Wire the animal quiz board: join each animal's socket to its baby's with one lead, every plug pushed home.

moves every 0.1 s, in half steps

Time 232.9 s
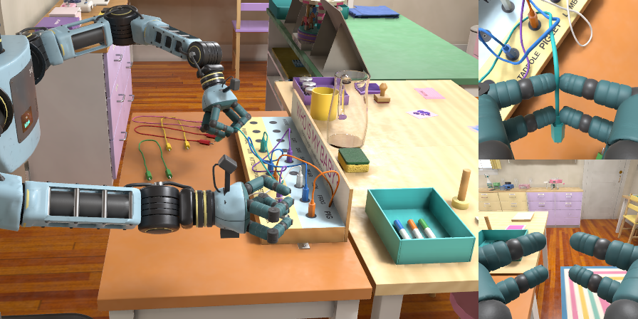C525 R526617460599500510510500401019t519482609i519518609m481518609r481482609e399599434 L498638583536578448423493437000t519507608i519492608m481492608r481508608e419589660

L553448529441486456500e462558552
L559456528441484456500e472566536
L567464526443480455500
L574472522443476455500
L583482517447468458500
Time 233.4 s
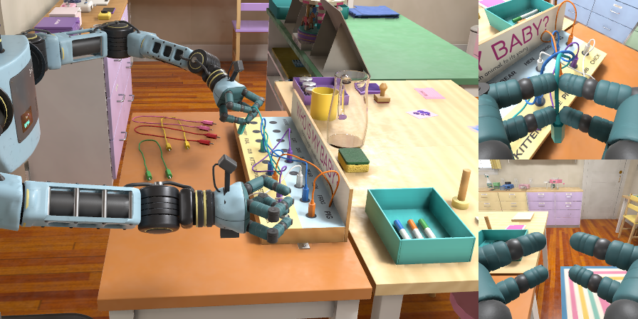C525 R526617460599500510510500401019t519482609i519518609m481518609r481482609e399599434 L510628587558542430427489433000t519507608i519492608m481492608r481508608e413603667

L592492511450460461500
L599500499457452470500
L600506486468448480500
L590504474480448489500e568454422
L576500474495450495500
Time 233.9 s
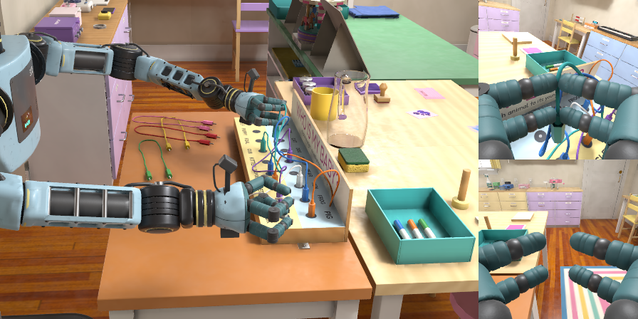C525 R526617460599500510510500401019t519482609i519518609m481518609r481482609e399599434 L532626587584505446448480417000t519507608i519492608m481492608r481508608e420613657

L561500480507452502500
L546500488517452508500
L533508491524452512500
L521518492533450514500
L511548495533454514500
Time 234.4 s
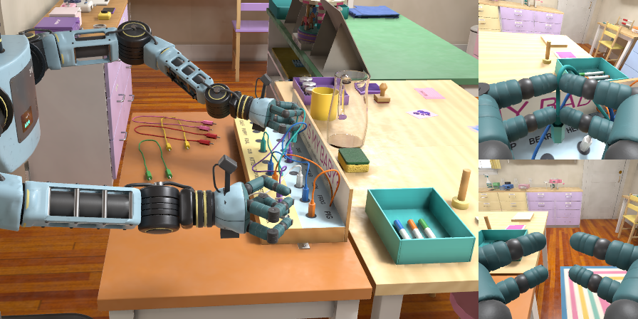C525 R526617460599500510510500401019t519482609i519518609m481518609r481482609e399599434 L541627584596511473475485404000t519507608i519492608m481492608r481508608e430595640

L503586497530464511500
L499596498521478509500
L498572499
hold
L495510497500498500500t500495497i500508495m500507495r500492495
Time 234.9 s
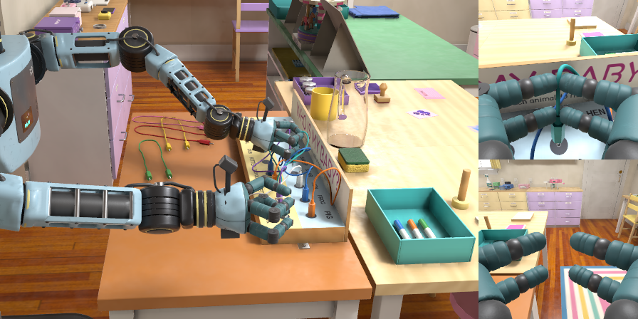C525 R526617460599500510510500401019t519482609i519518609m481518609r481482609e399599434 L543642584598520494494500400000t519507608i519492608m481492608r481508608e433598629

Lt500497498i500505497m500504497r500495497
hold
Lt500497498m500505497r500495497
L499498502
hold
L501504502
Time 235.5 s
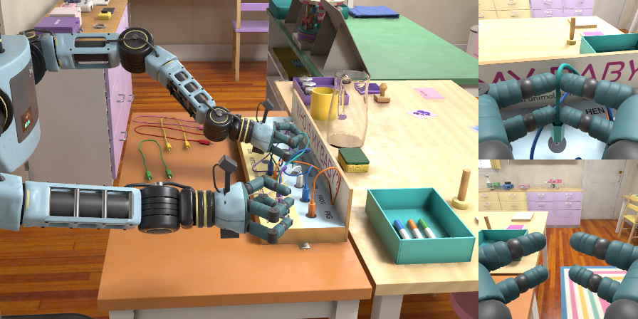C525 R526617460599500510510500401019t519482609i519518609m481518609r481482609e399599434 L543642584598520495495500400000t519508608i519492608m481491608r481509608e433598629

L503512503
L504516501
L502514501
L502512501
L500510500
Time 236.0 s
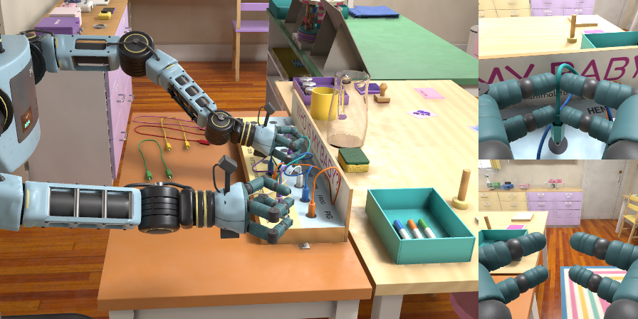C525 R526617460599500510510500401019t519482609i519518609m481518609r481482609e399599434 L544645584598520495495500400000t519508608i519492608m481491608r481509608e433600627

L501510502
L501508502
L497510503
L492510502
L486512502
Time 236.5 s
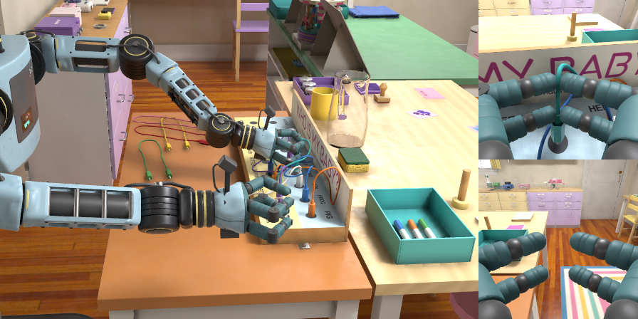C525 R526617460599500510510500401019t519482609i519518609m481518609r481482609e399599434 L544647584598519495495500400000t519508608i519492608m481491608r481509608e434602627

L484516502t500496497i500506496m500507496r500494496
L488520501t500495497i500508495m500508495r500493495
L492522502t500494496i500509494m500509494r500491494
L496524501t500493495i500510493m500510493r500490493
L496526501i500511492m500511492r500489492
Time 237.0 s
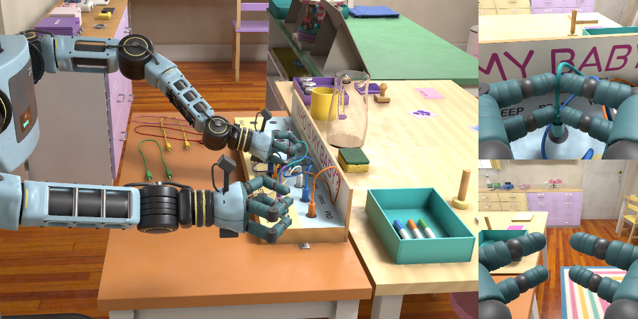C525 R526616460599500510510500401019t519482609i519518609m481518609r481482609e399599435 L542649584598519495495500400000t519507608i519492608m481491608r481508608e433603627

L498530501t500493494i500511491m500511491
L500532500
hold
Lt500493495m500511492
hold
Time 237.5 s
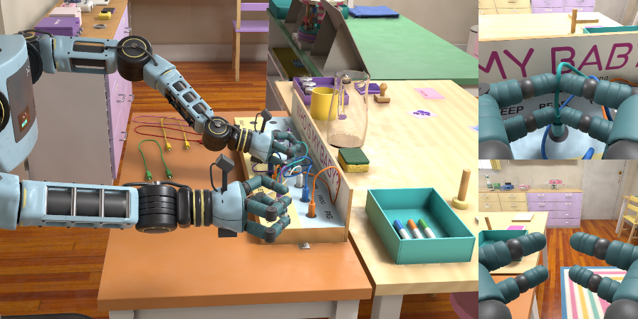C525 R525616460599500510510500401019t519482609i519518609m481518609r481482609e399599435 L542649584598520495495500400000t519507608i519492608m481491608r481508608e433604627

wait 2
L500532500
L502532501
hold
L502534501
L496526501
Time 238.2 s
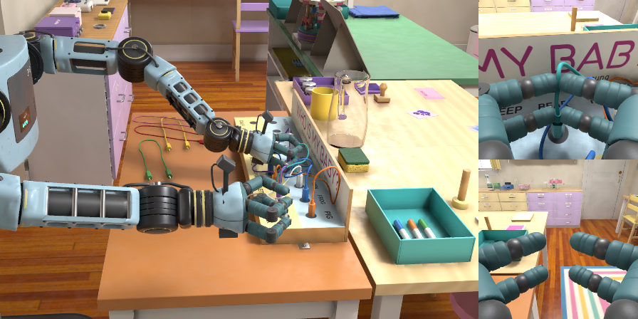C525 R526616460599500510510500401019t519482609i519518609m481518609r481482609e399599435 L543650584598520495495500400000t519507608i519492608m481491608r481508608e434604626

L494526500
L492526500
L490526501
L490528501
hold
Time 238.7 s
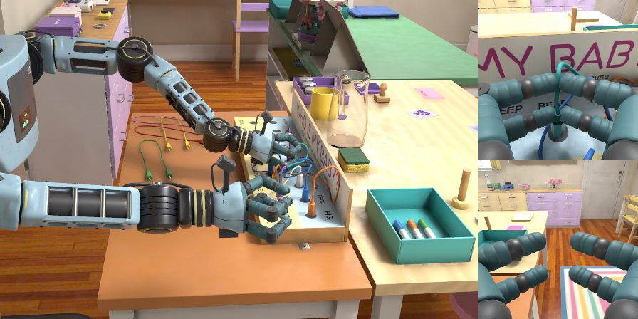C525 R526616460599500510510500401019t519482609i519518609m481518609r481482609e399599435 L542650584598519495495500400000t519507608i519492608m481491608r481508608e434604627

L494530502
L496530501
hold
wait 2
L496514501
L496502501
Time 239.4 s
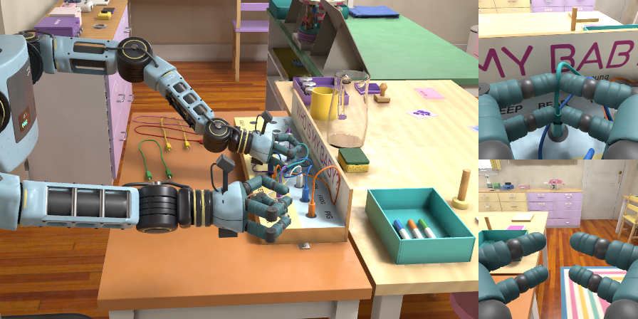C525 R525616460599500510510500401019t519482609i519518609m481518609r481482609e399599435 L542650584598520495495500400000t519507608i519492608m481491608r481509608e434604626

L496496501
L494492502
L494490502
L494490502
L494490502
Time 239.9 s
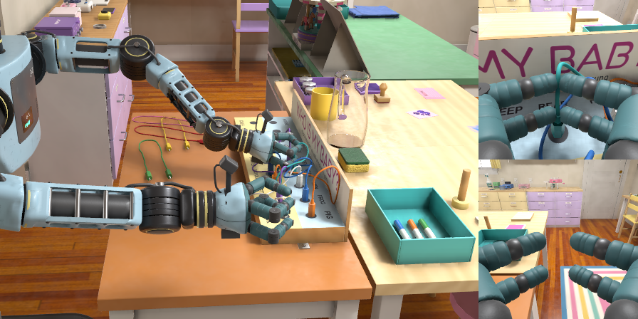C525 R526617460599500510510500401019t519482609i519518609m481518609r481482609e399599434 L542650584598520495495500400000t519507608i519492608m481492608r481508608e433603628

hold
hold
L494500502
L494510502
L494522502
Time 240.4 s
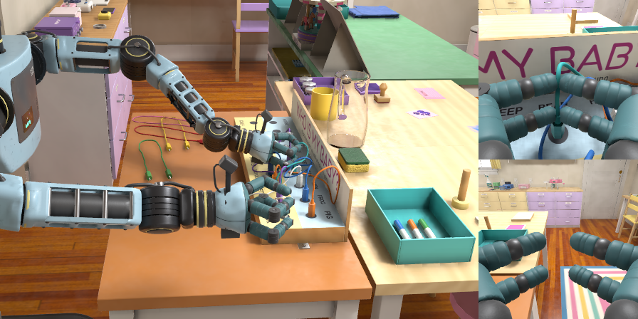C525 R526617460599500510510500401019t519482609i519518609m481518609r481482609e399599434 L542649584598519495495500400000t519507608i519492608m481492608r481508608e433603628

L496532501501500502500
L496534501
hold
hold
hold
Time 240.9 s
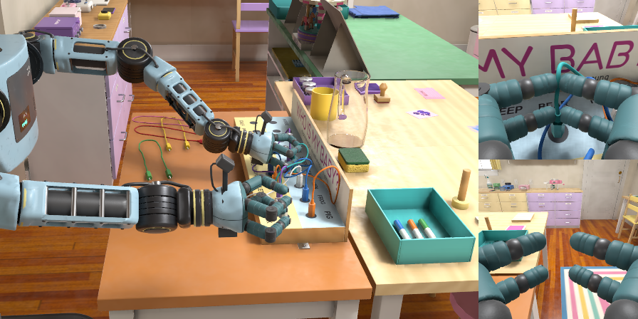C525 R525616460599500510510500401019t519482609i519518609m481518609r481482609e399599435 L542650584598519495495500400000t519507608i519492608m481491608r481508608e434605626

hold
hold
L496514501
L496500501
L496498501t500497497i500506495m500507494r500493494
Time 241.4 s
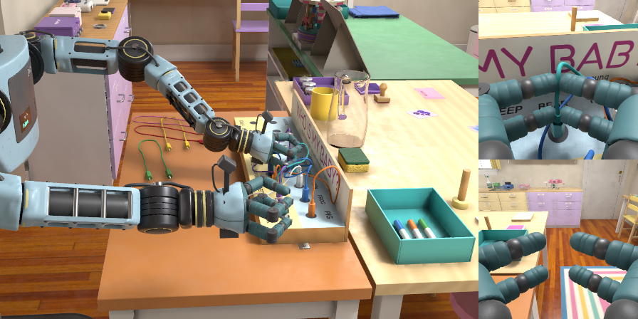C525 R526617460599500510510500401019t519482609i519518609m481518609r481482609e399599435 L542650584598520495495500400000t519507608i519492608m481492608r481508608e433604627

Lt500504500i500497499m500498499r500502499
Lt500509501i500491501m500492501r500509501
Lt500510501i500490501m500491501r500509501
L494500502m500491501r500509501
Lm500496500r500507500
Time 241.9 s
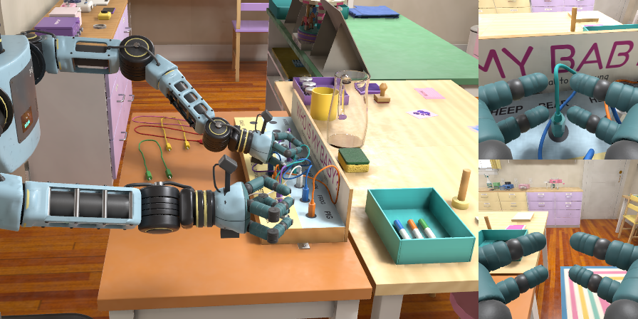C525 R526617460599500510510500401019t519482609i519518609m481518609r481482609e399599434 L542650584598520495495500400019t519518609i519483609m481482609r481517609e433603628

Lt500501500i500499500r500505500
hold
Lt500499500r500501500
hold
Lr500499500
hold
Lr500498500
Lr500498500
L492498502t500503500i500498500m500498500r500501500
L484494502
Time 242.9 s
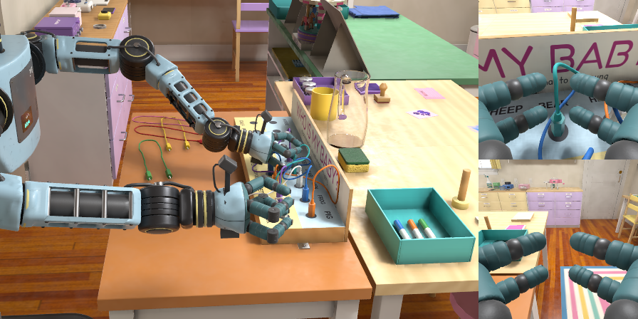C525 R526617460599500510510500401019t519482609i519518609m481518609r481482609e399599434 L542650584598520495495500400019t519517609i519482609m481482609r481519609e433603628

L474488503i500498500
L466480503
L466470503
L468456502
L476444504492496502500t500499500i500502499m500502499r500499499
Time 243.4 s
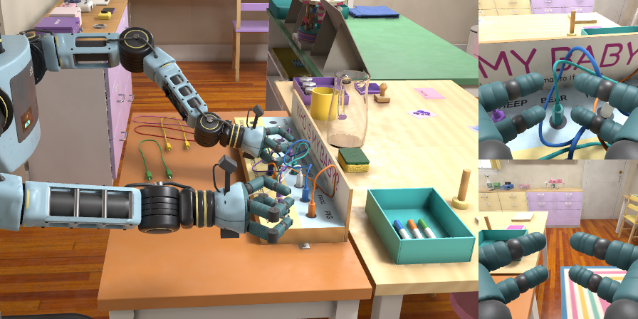C525 R526617460599500510510500401019t519482609i519518609m481518609r481482609e399599434 L537646584598520495495501400024t519520609i519480609m481480609r481520609e432598633

L485432504483488507500t500496498i500506497m500507497r500494497
L486434508470480512500t500493496i500511494m500511494r500489494
L480446520458470520500t500492495i500513492m500513492r500487492
L468462535450464524500t500501502i500497502m500497502r500502502
L454474554449460526500
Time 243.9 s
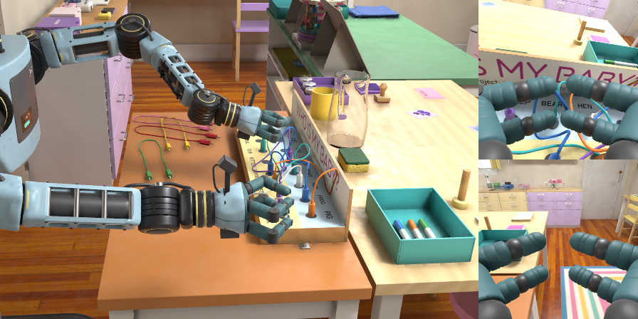C525 R526617460599500510510500401019t519482609i519518609m481518609r481482609e399599434 L533634587596529504510480403007t519514606i519491603m481491603r481510603e431590637

L440484570449456528500
L437490575457460526500i500496503
L454496554472472518500
L475498529
hold
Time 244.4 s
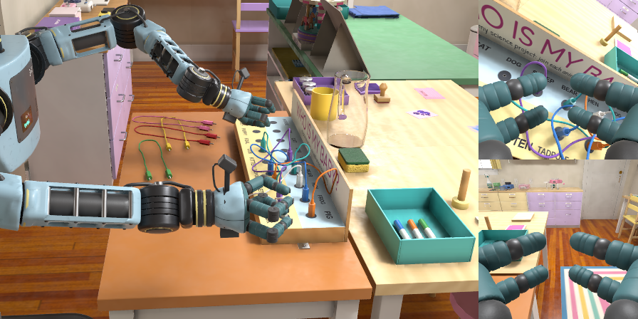C525 R526616460599500510510500401019t519482609i519518609m481518609r481482609e399599434 L523633599588545516536459416019t519518609i519483609m481483609r481517609e426587646

hold
hold
hold
hold
L495498503489490505500
L490496509478480510500
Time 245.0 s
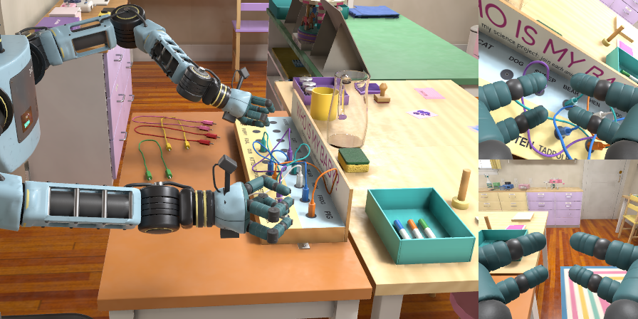C525 R526617460599500510510500401019t519482609i519518609m481518609r481482609e399599434 L522633599587546517538458417019t519518609i519483609m481482609r481517609e426587646

L475496523467466517500
L457494542462458520500
L435496567461450523500
L420496581459448525500
L412496590461444525500
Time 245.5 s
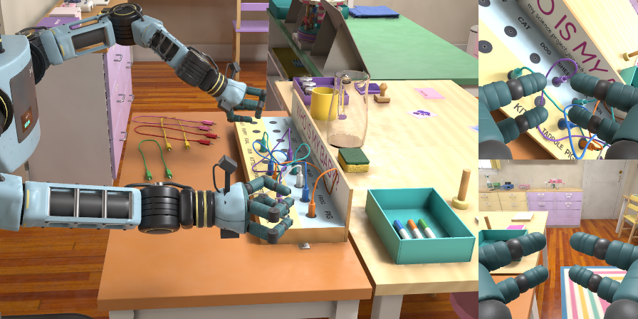C525 R526617460599500510510500401019t519482609i519518609m481518609r481482609e399599434 L513632608574563526564448444019t519518609i519483609m481482609r481518609e423586652

L413496592463444524500
L414496589464442522500
L419496584464440522500
L424496580466438521500
L427498577466438521500e468498533
